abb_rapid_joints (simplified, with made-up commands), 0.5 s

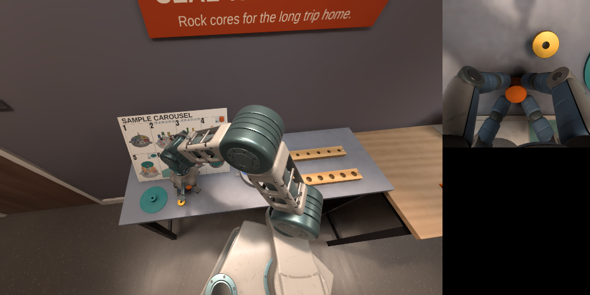R joints -32 -64 29 110 0 42 13, 165 461 26, 0 0 -100, 13 99 0, 28, tips 0 -23 157, 22 0 158, 0 24 158, -24 0 157. Torso joints 553. Base. Head 31 55. Camera 2 200 714, 49 29 -82, 51 -86 0
MoveAbsJ [-31.8,-63.6,28.8,109.5,0.0,41.7,12.8], v10, fine, tool0;
g_MoveTo 27.9;
Set_thumb [0.0,-23.4,157.3];
Set_index [22.4,0.0,157.8];
Set_middle [0.0,23.6,157.5];
Set_ring [-24.3,0.0,157.1];
Set_torso [552.6];
Set_base [0.0,0.0,0.0];
Set_head [30.7,55.2];

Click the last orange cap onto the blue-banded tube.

g_MoveTo 7.4;
Set_thumb [0.0,2.0,143.6];
Set_index [-15.4,0.0,133.8];
Set_middle [0.0,-13.8,134.4];
Set_ring [12.0,0.0,134.4];
